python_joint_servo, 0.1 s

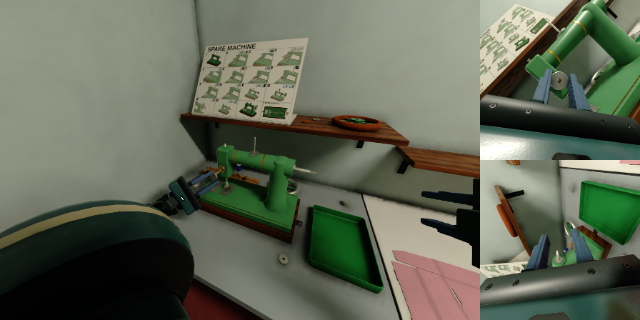R joints 66 29 -45 128 45 -87 -49, 475 -32 1065, 72 48 -50, -41 -29 -86, 37. L joints -20 7 56 124 -65 53 -134, 345 437 970, 93 -21 29, 16 -47 -87, 27. Torso joints 310. Base. Head 44 27. Camera 95 64 1267, 64 62 -46, 70 -72 0
right.servo_j([1.145, 0.510, -0.785, 2.231, 0.790, -1.511, -0.863])
right.gripper.move(0.037)
left.servo_j([-0.352, 0.123, 0.986, 2.162, -1.140, 0.920, -2.346])
left.gripper.move(0.027)
torso.move(0.310)
base.move(0.000, 0.000, 0.000)
head.move(0.772, 0.480)

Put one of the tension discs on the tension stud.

left.servo_j([-0.338, 0.136, 0.977, 2.146, -1.143, 0.919, -2.350])
left.gripper.move(0.018)
head.move(0.771, 0.480)
